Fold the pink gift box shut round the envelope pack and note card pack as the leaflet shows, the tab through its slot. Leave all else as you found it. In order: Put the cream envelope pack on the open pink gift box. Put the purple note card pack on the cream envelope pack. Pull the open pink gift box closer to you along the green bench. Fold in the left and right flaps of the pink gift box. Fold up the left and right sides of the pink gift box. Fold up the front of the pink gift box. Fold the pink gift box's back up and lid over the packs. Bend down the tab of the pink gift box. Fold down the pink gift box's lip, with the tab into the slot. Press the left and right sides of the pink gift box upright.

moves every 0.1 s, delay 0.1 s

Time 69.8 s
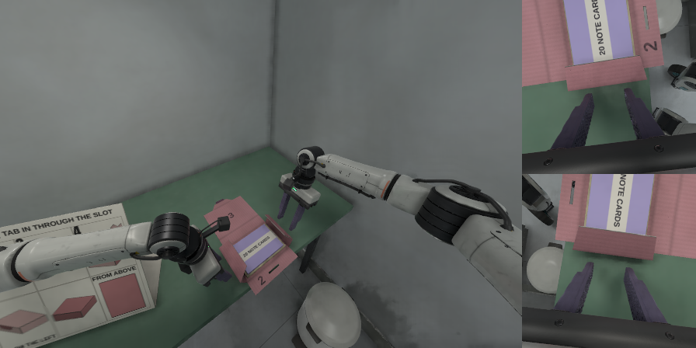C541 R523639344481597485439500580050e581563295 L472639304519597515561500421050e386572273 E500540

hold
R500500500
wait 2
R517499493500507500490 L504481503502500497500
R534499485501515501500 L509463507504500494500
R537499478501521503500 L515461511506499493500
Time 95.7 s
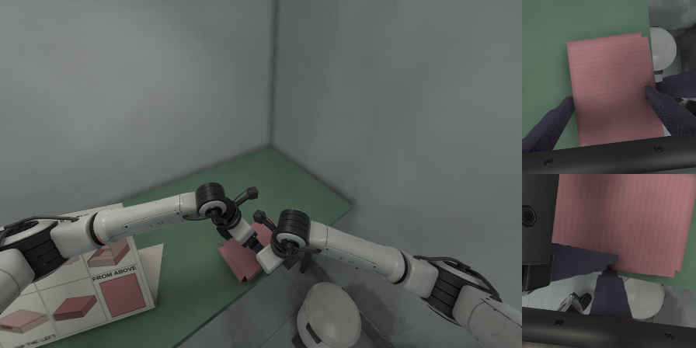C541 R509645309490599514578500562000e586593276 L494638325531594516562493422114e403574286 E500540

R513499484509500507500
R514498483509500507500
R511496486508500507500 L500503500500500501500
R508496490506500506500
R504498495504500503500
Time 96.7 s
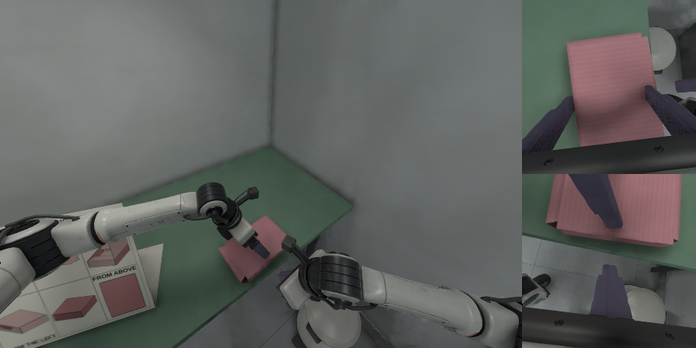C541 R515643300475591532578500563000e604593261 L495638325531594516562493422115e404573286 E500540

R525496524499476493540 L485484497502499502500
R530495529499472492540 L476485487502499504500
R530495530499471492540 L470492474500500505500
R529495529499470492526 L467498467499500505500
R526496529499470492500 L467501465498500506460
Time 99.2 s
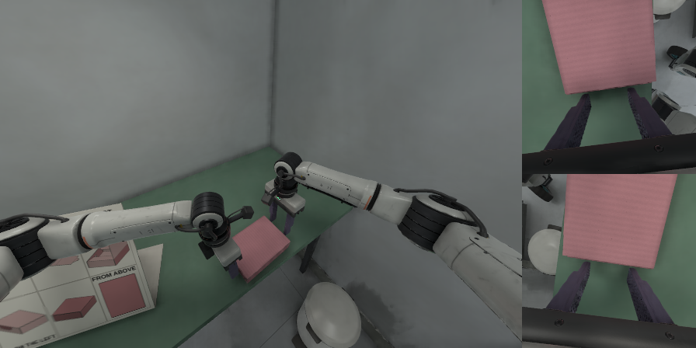C541 R517641341498600497437501577061e576568295 L475641307502600502563500423060e401571286 E500540

R521463517490500512540 L480463483510500487540
R520457517490500512538 L480458484510500488540
R518459515490500512500 L482459484509500489540
R511474509494500507500 L489474490505500493500
R503492503498500502500 L497491496
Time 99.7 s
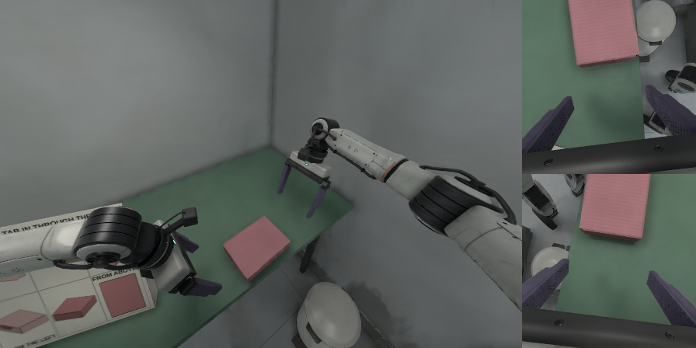C541 R529620352474594479437500578128e579559297 L463620298526594522563501423127e375561265 E500540

hold
R501501500
L500501500500500500500
hold
hold
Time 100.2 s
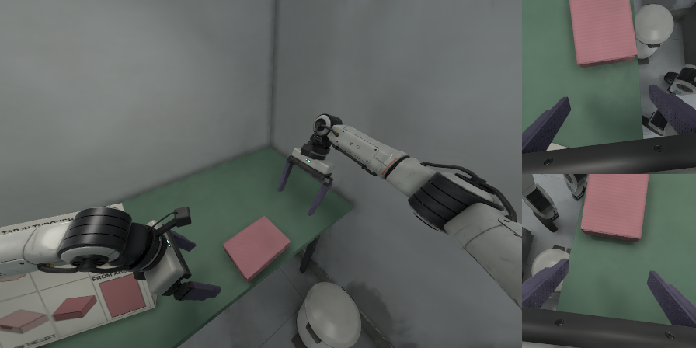C541 R529619352473594478437500577128e578558298 L463619297526594522563500423128e373559262 E500540

hold
hold
hold
hold
hold
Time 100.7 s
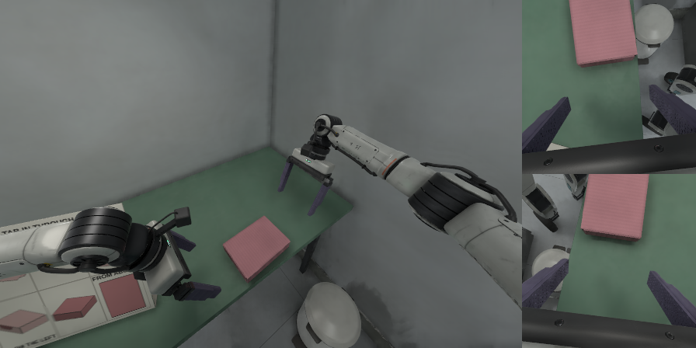C541 R530619352473594478437500577128e578558298 L463619297526594522563500423128e373559262 E500540

hold
hold
hold
hold
hold
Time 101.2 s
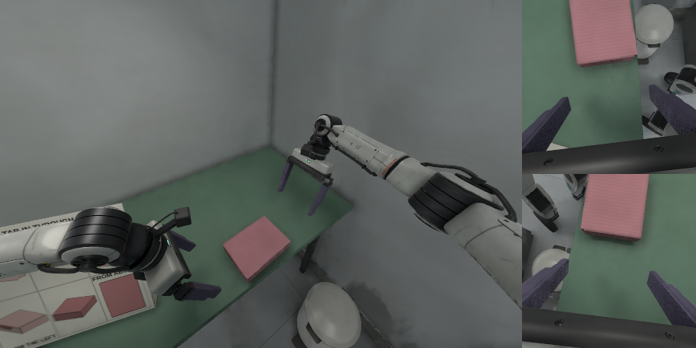C541 R530619352473594478437500577128e578558298 L463619297526594522563500423128e373559262 E500540

done
